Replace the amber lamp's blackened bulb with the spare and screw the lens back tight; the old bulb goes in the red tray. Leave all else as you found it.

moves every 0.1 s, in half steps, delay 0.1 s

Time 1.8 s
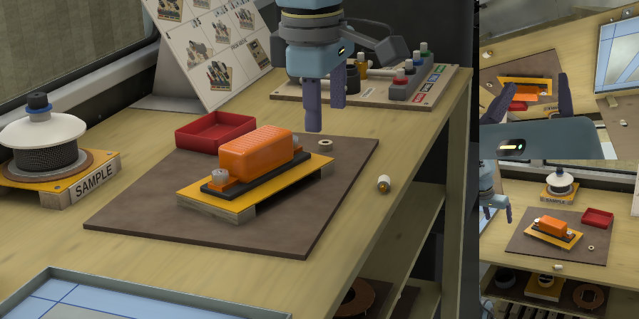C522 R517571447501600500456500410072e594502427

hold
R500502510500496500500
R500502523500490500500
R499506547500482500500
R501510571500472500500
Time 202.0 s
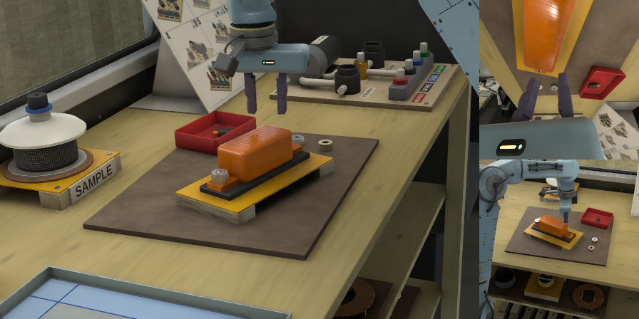C522 R504590521500600500401500515032e546518452

R536526555501424498500
R536534555500424500500
R533538553500426500500
R529540547500430500500
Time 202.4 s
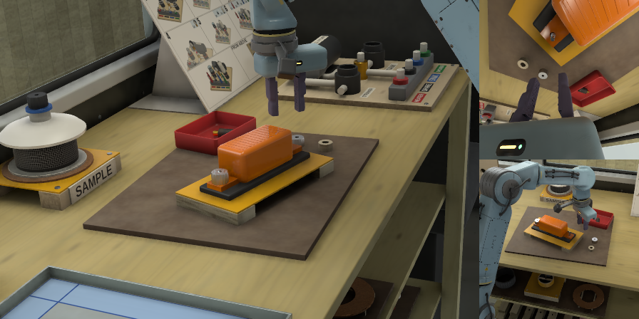C522 R512596533500600499408500460032e549520463

R525538539502438501500
R518528526502456501500
R511520516501472498500
R504508508501486498500
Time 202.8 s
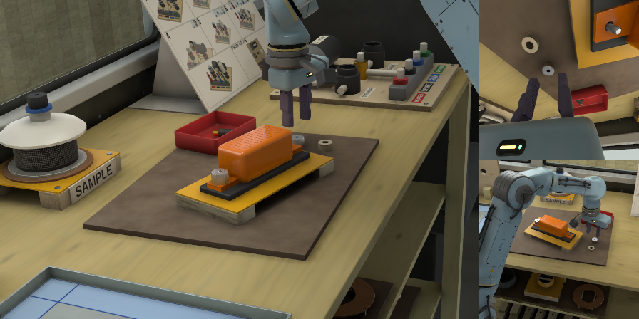C522 R516603540500600499432499427032e551523472

R502504504500494500500
hold
hold
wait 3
R502512501
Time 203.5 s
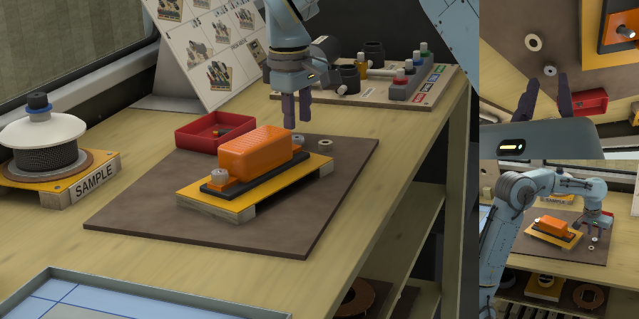C522 R517604541500600500435500424032e551523473

R502526501
R502534501
R502532501
R505524504
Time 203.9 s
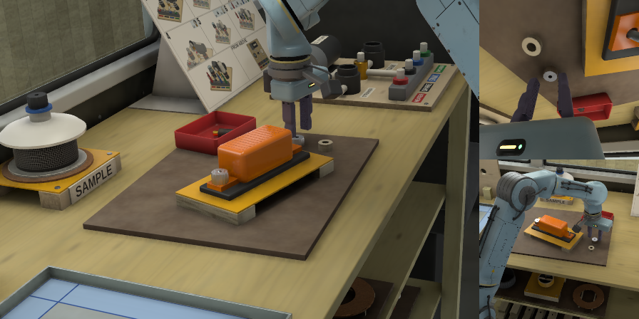C522 R517609541500600500435500424032e551525474

R505514504
hold
hold
R500500500502500501486
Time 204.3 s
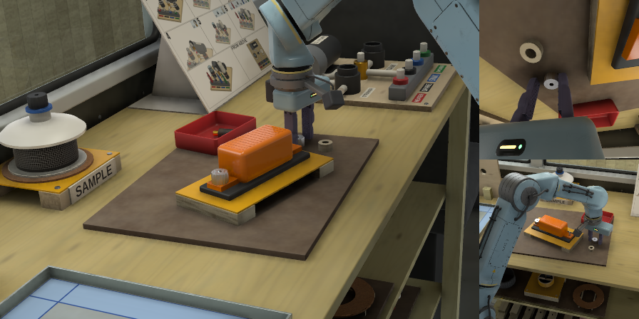C522 R518612542500600500435500424032e550526476

hold
hold
R499500502
hold
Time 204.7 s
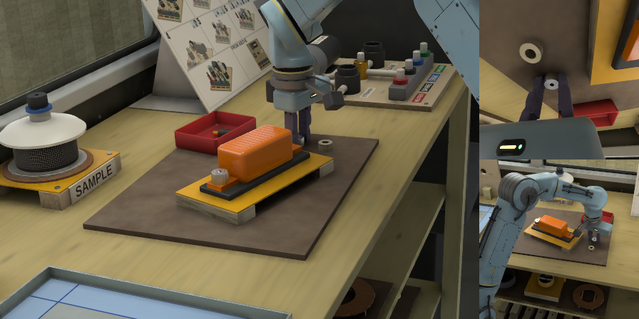C522 R518612541500600500435500424023e550525475

R500500500500500500494
hold
hold
R500488500500494500500
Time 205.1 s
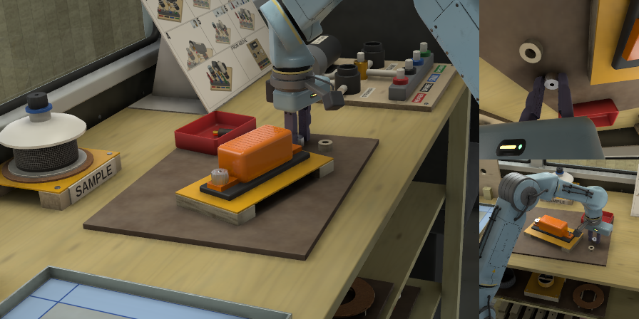C522 R518612542499600500435500424023e550525475

R501476496500486500500
R501472488500466500500
R500474480500446500500
R498476476501436498500
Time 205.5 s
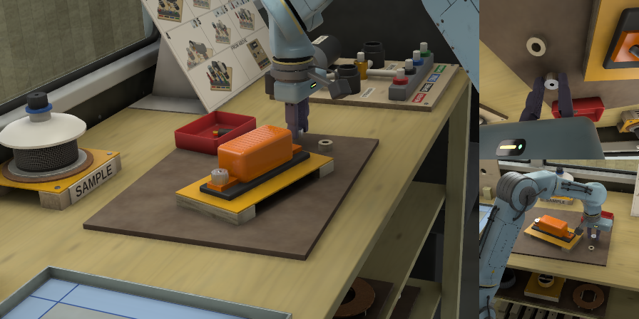C522 R518607540499600500450500413023e553523474

R498472473501430498500
R499474472498428499500
R501474473498430499500
R499476474500430500500
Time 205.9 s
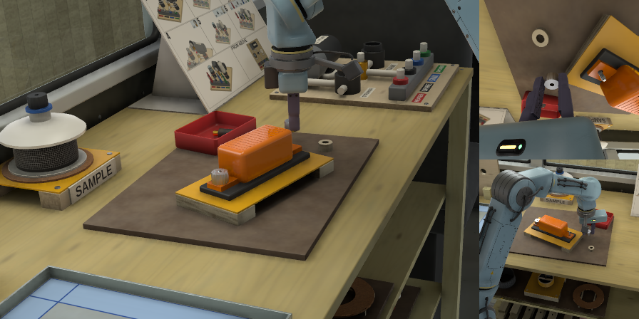C522 R518602534500600500500500400023e558519471

R499474472502430501500
R500476470500430500500
R500478467500428500500
R499482469500430500500
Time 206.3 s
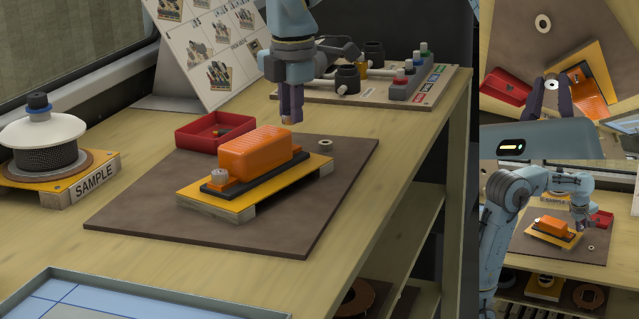C522 R517596528500600500550500414023e563516468

R499482469500428500500
R497488470500434500500
R501496473500442500500
R501508483500464500500
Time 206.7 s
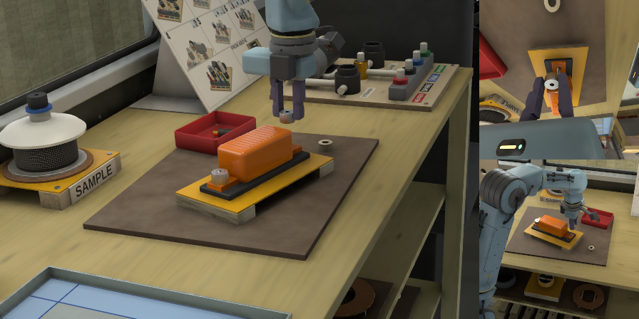C522 R517594521500600500587500450023e567513465

R499518494e492500497
R498518499e490502500
R500508500500500500500
hold
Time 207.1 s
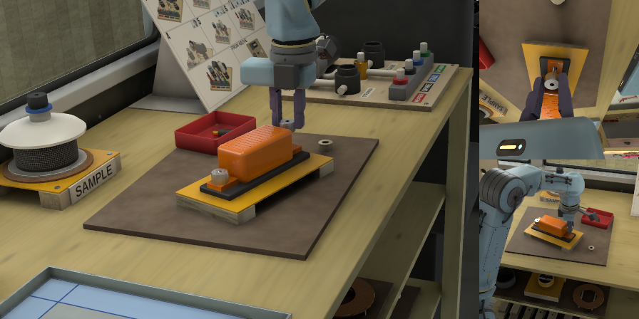C522 R517596520500600500591500459023e567512464

R500502500
hold
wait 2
R498504499500498500500
R500510497
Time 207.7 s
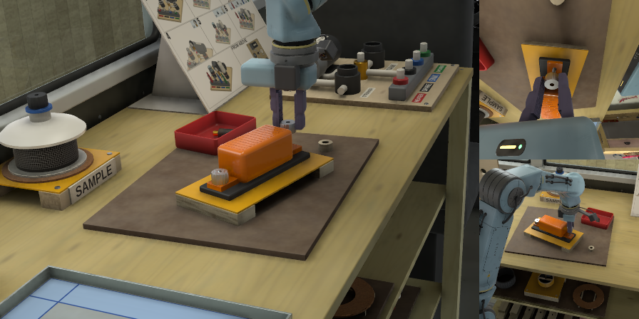C522 R517597520500600500591500459023e567513464

R500512497
R501510498
R500508500
R500512500
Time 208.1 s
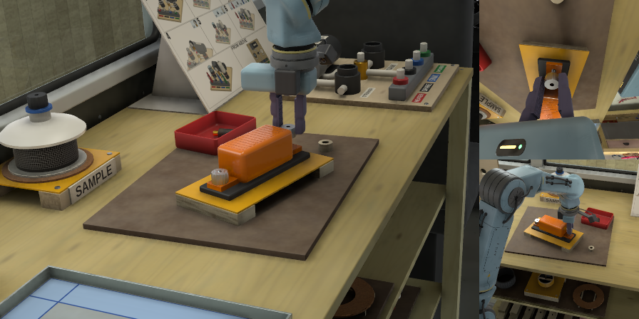C522 R517598519500600500592500460023e567513465

hold
hold
hold
hold
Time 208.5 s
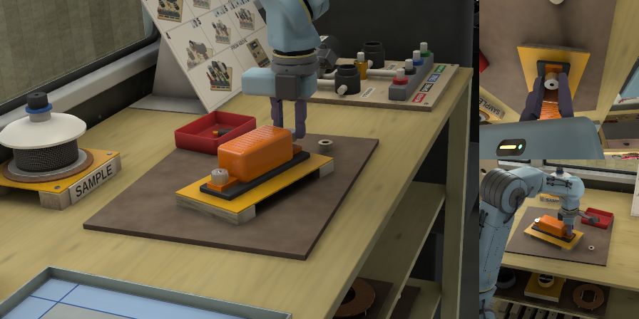C522 R517600519500600500592500460023e567513465

R500504500
R500508500
R500510500
R500510500
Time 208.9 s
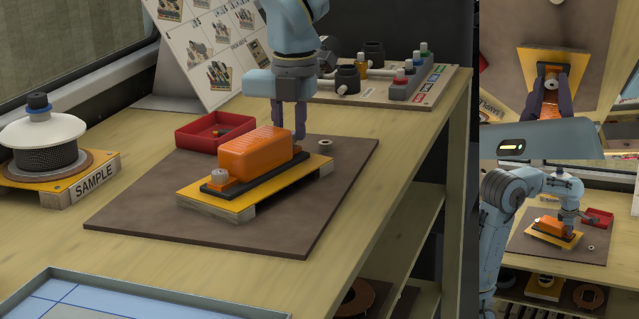C522 R517601519500600500592500460023e566513465

R498506499
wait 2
R500502500
R498500499501506498500
R498500496500534500500
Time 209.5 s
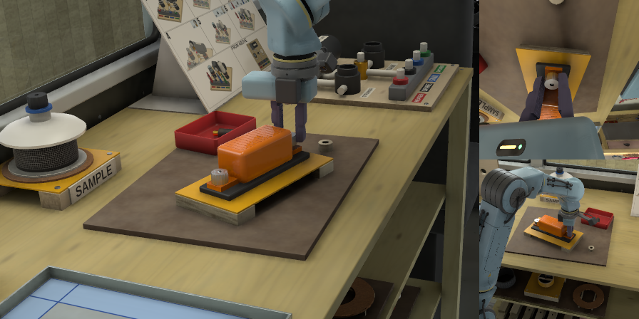C522 R517601519500600500591500460023e566513466

R498500493500566500500
R496500492500588500500
R494500491500596500500
R495500494500582500500
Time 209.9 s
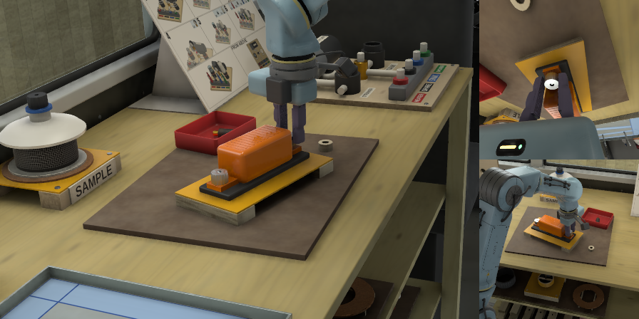C522 R517601518500600500559500420023e564513463

R495500496499548502510
R501502498500482500504
R506502502500422500500
R510502507500398500500
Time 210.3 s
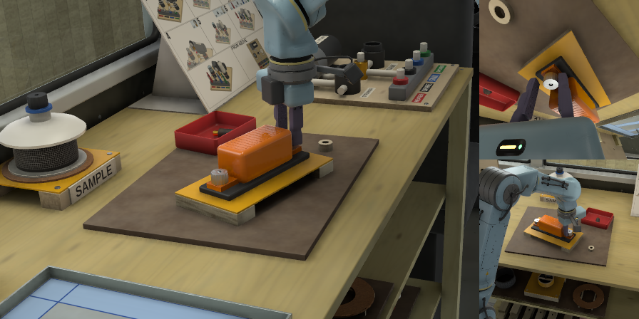C522 R516602517500600500549500413030e563513462

R507500510500396500500
R503500510500410500500
R498500509500430500492
R498500503500484500500
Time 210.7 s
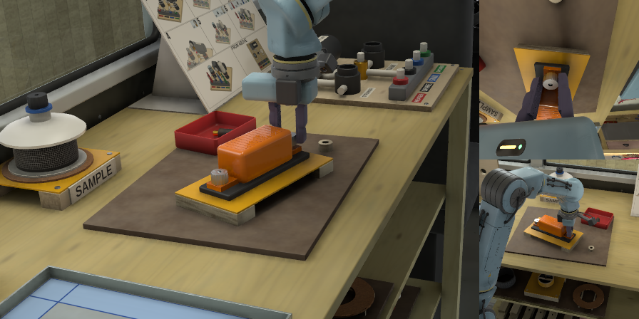C522 R517602519500600500594500466025e566513466

R496500495500552500500
R496500492500594500500
R494500491500602500494
R493500492500600500500
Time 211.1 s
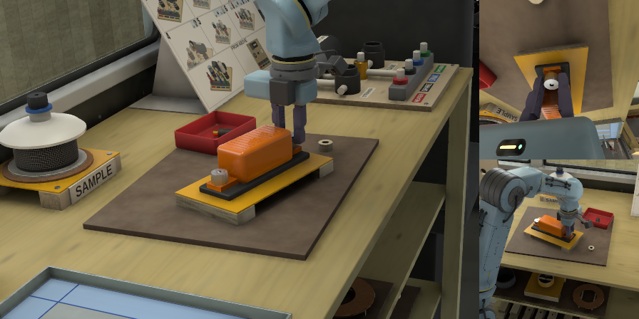C522 R517602518500600500574500433023e565513465

R492500494500580500500
R495500496500546500510
R503500500500482500504
R508500503500426500500
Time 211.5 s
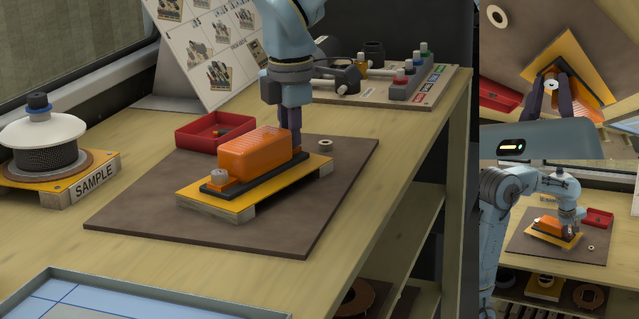C522 R516602517501600500536500407027e562513462

R510500507500400500500
R506500509500394500500
R503500510500410500500
R500500510500428500492
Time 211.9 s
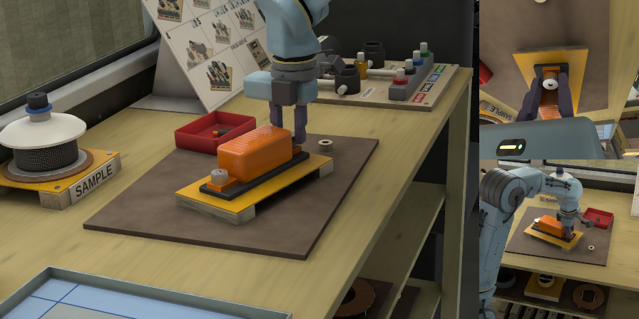C522 R517602519500600500588500453027e566513465

R498500503500482500500
R498502496500550500500
R496502492500594500500
R494502491499604502495
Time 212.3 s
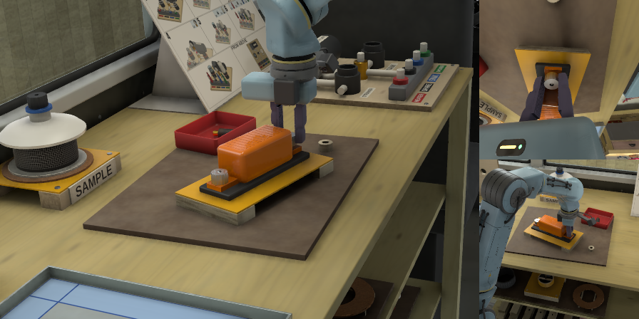C522 R517602519500600500585500448022e566513466

R493502492499598502500
R492502494500582500500
R495502496500548500510
R501502498500482500505
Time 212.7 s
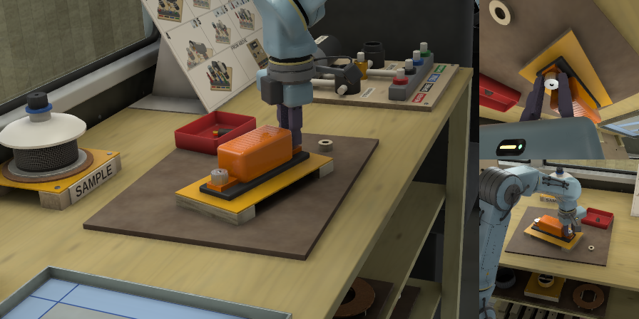C522 R516602517501600500537500407022e563513462

R508500503500424500500
R510498507500398500500
R508500509500396500500
R503500510500408500500
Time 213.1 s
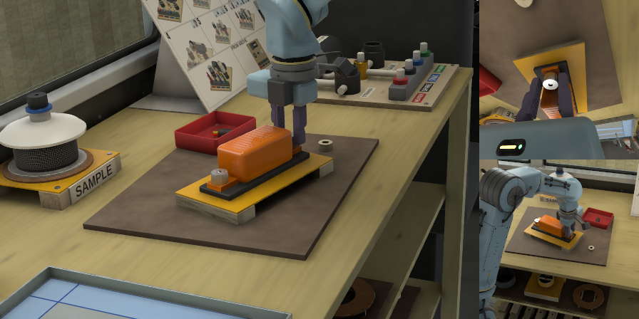C522 R517602518500600500579500438027e565513464

R500500510500430500491
R498500503500484500500
R496502495500550500500
R494502491500592500500
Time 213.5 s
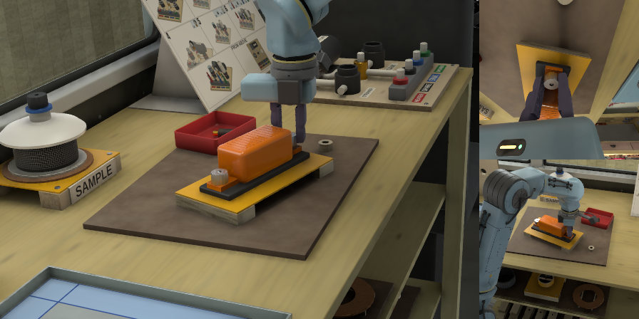C522 R517602519500600500593500464023e567514467

R494502491499604502494e478498476
R493502492499602502500e479500479
R492502494500580500500
R495502496500546500510
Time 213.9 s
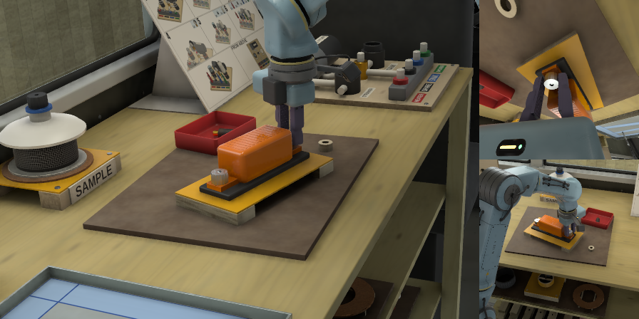C522 R516602517500600500546500411022e563513462

R501502498500484500504
R508500503500426500500
R510498507500400500500
R507500510500396500500
